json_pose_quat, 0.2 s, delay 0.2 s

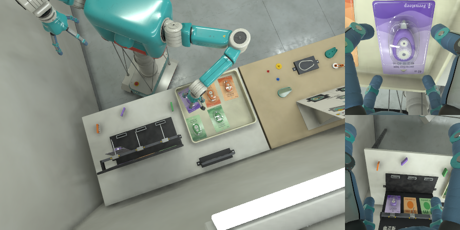R 332 -69 497, 0 0 -100, 0 100 0, 126, tips 0 -73 123, 72 0 123, 0 72 123, -72 0 123. L 275 481 78, 2 0 -100, 100 9 2, 90, tips 0 52 123, 51 0 123, 0 -51 123, -51 0 123. Base. Camera 567 465 1201, -14 -5 -99, -37 93 0
{"right": {"position": [0.332, -0.069, 0.497], "rotation": [0.001, -0.001, 1.000, -0.002], "gripper": 0.126, "thumb": [0.000, -0.073, 0.123], "index": [0.072, 0.000, 0.123], "middle": [0.000, 0.072, 0.123], "ring": [-0.072, 0.000, 0.123]}, "left": {"position": [0.275, 0.481, 0.078], "rotation": [0.007, 0.675, 0.738, 0.004], "gripper": 0.090, "thumb": [0.000, 0.052, 0.123], "index": [0.051, 0.000, 0.123], "middle": [0.000, -0.051, 0.123], "ring": [-0.051, 0.000, 0.123]}, "base": [0.000, 0.000, 0.000]}

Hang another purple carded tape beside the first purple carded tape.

{"left": {"position": [0.274, 0.477, 0.068], "rotation": [0.007, 0.674, 0.738, 0.004], "index": [0.052, 0.000, 0.123], "middle": [0.000, -0.052, 0.123]}}
